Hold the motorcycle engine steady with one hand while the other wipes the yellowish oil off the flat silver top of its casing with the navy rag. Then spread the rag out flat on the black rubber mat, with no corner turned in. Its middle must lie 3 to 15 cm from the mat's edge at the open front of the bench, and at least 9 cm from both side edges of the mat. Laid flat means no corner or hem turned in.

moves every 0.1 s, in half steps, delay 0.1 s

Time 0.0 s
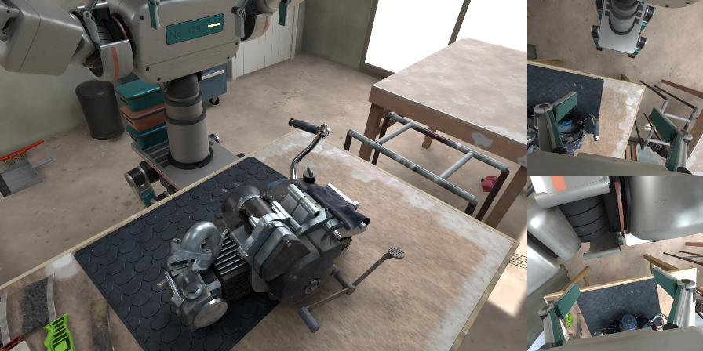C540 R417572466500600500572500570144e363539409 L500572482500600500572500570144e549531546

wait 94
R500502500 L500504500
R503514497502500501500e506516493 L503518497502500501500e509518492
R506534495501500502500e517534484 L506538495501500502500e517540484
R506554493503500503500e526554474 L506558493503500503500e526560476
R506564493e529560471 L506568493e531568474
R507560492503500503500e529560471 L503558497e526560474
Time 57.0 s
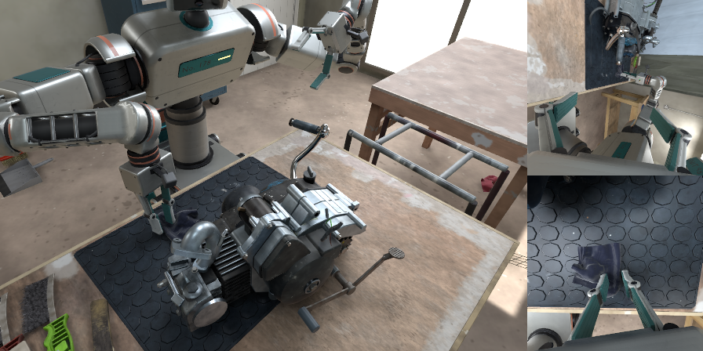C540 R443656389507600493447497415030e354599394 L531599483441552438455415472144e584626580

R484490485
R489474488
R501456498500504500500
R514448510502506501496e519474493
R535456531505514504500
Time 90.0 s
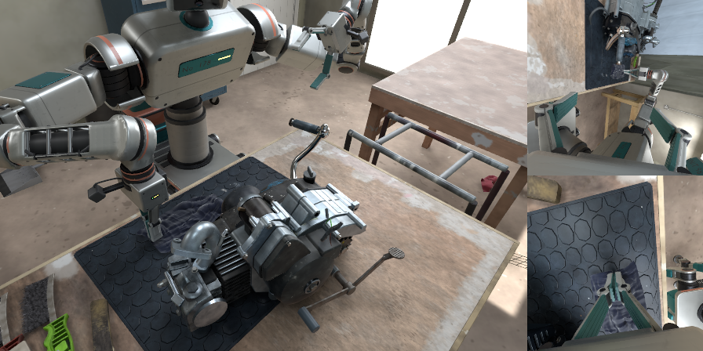C540 R440657380500600500428500570001e358605393 L531599483441552438455415472144e584626580

hold
R493500494
R486500485
R476500476
R471500471
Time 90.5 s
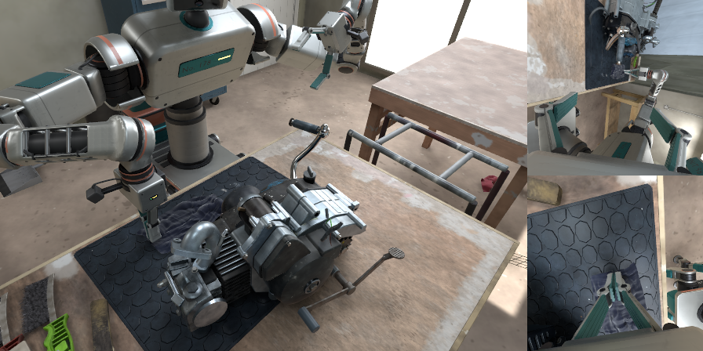C540 R439657379499600500428500570001e357605393 L531599483441552438455415472144e584626580

R466500467
R466498467
R466498467
R466498467500500500500
R469500472
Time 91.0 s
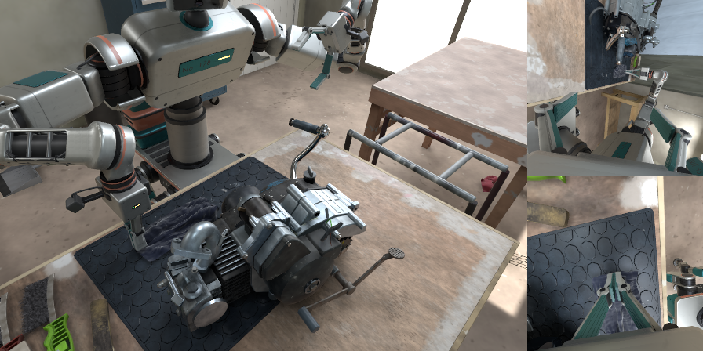C540 R432656372500600500428500570001e352604395 L531599483441552438455415472144e584626580

R475500478
R485500487
hold
hold
hold
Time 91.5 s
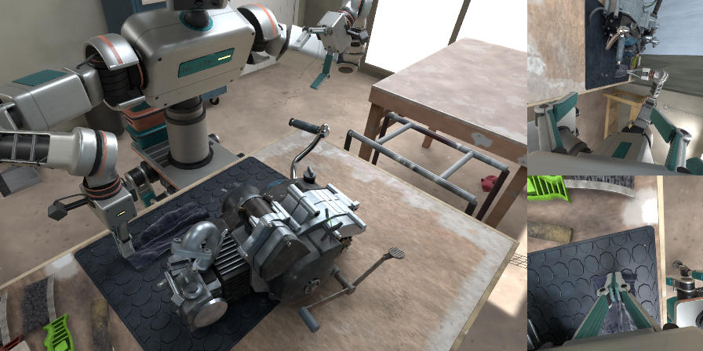C540 R427656368500600500428500569001e349604397 L531599483441552438455415472144e584626580

hold
hold
hold
hold
hold
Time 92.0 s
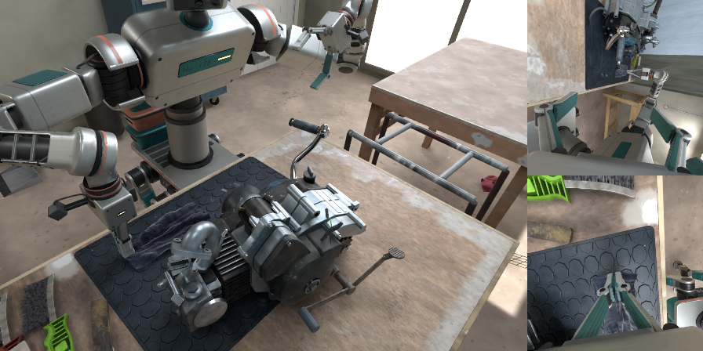C540 R427656368500600500428500570001e349604397 L531599483441552438455415472144e584626580

hold
hold
hold
hold
hold
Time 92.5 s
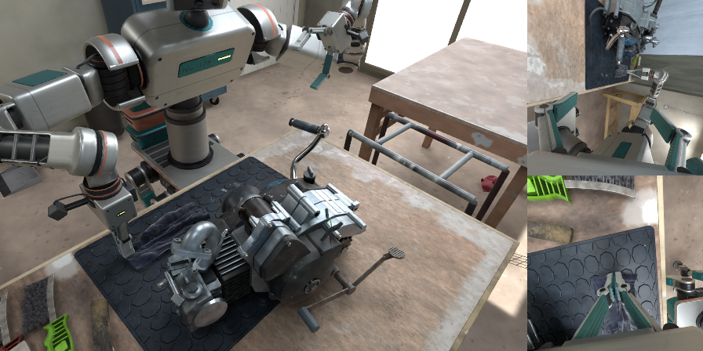C540 R427656368500600500428500570001e349604397 L531599483441552438455415472144e584626580

hold
hold
hold
hold
hold
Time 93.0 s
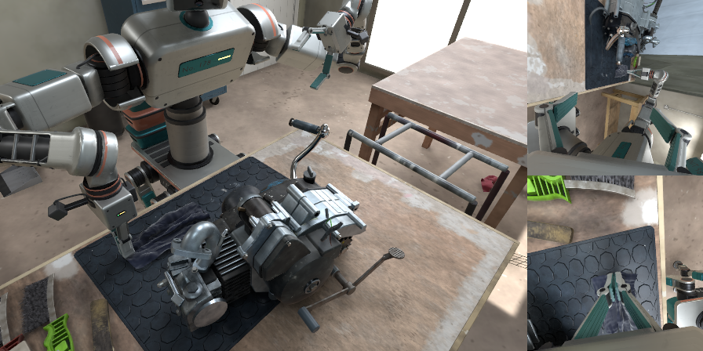C540 R427656368500600500428500570001e349604397 L531599483441552438455415472144e584626580

hold
hold
hold
hold
hold
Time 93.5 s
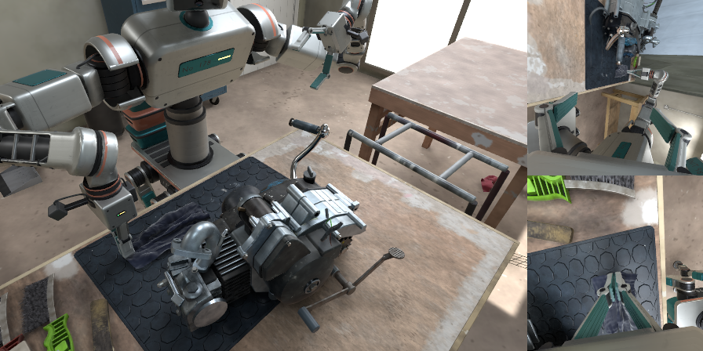C540 R427656368500600500428500570001e349604397 L531599483441552438455415472144e584626580

hold
hold
hold
hold
hold
